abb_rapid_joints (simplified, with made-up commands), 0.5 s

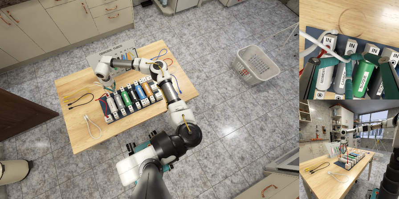R joints 84 14 -95 65 -94 81 -21, 597 33 110, 0 0 -100, -29 -96 0, 0, tips 0 -4 199, 9 4 199, -6 2 199. Torso joints 383. Base. Camera 47 -29 1122, 32 -16 -93, -44 -90 0
MoveAbsJ [84.1,13.8,-95.2,65.2,-93.7,80.8,-21.2], v10, fine, tool0;
g_MoveTo 0.1;
Set_thumb [0.0,-3.8,199.1];
Set_index [8.8,3.8,198.5];
Set_middle [-5.6,2.1,199.3];
Set_torso [383.1];
Set_base [0.0,0.0,0.0];

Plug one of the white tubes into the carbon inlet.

MoveAbsJ [83.9,13.8,-95.3,65.1,-93.8,80.7,-21.3], v10, fine, tool0;
g_MoveTo 0.0;
Set_thumb [0.0,-7.7,198.1];
Set_index [5.8,2.8,197.5];
Set_middle [-5.6,3.1,197.3];
Set_base [-0.1,0.1,0.0];
